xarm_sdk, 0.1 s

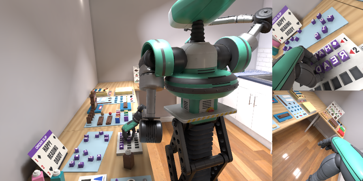R 411 -243 526, 0 0 -100, 100 0 0, 96, tips 15 -12 123, 21 106 124, 4 106 125, -13 107 122, -28 104 102. L 269 285 33, 1 0 -100, -22 -97 0, 10, tips 15 -29 124, 16 -62 125, 7 -45 63, -10 -43 56, -22 -42 51. Base. Camera -696 509 606, 93 -28 -25, -30 -95 -5
right.set_servo_cartesian([411.4, -242.6, 525.9, -180.0, -0.1, 90.0])
right.set_gripper_position(850)
right.move_thumb(14.9, -12.0, 123.1)
right.move_index(21.1, 105.6, 124.2)
right.move_middle(3.9, 106.3, 125.3)
right.move_ring(-12.6, 106.7, 121.6)
right.move_little(-28.2, 104.3, 102.2)
left.set_servo_cartesian([269.2, 285.2, 33.0, -180.0, -0.6, -12.9])
left.set_gripper_position(85)
left.move_thumb(15.2, -29.2, 123.6)
left.move_index(16.0, -62.4, 124.9)
left.move_middle(6.8, -45.3, 63.1)
left.move_ring(-9.8, -43.4, 55.9)
left.move_little(-21.8, -41.8, 51.2)
base.move(0.0, 0.0, 0.0)

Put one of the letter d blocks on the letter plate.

right.set_servo_cartesian([413.2, -241.1, 526.0, -179.9, 0.0, 90.0])
left.set_servo_cartesian([268.7, 286.1, 35.7, -180.2, -0.2, -13.0])
left.move_thumb(14.8, -28.7, 123.6)
left.move_index(15.0, -62.4, 124.9)
left.move_middle(6.8, -45.5, 63.2)
left.move_ring(-9.9, -42.4, 56.0)
left.move_little(-21.5, -41.8, 51.3)
base.move(0.1, 0.1, 0.0)
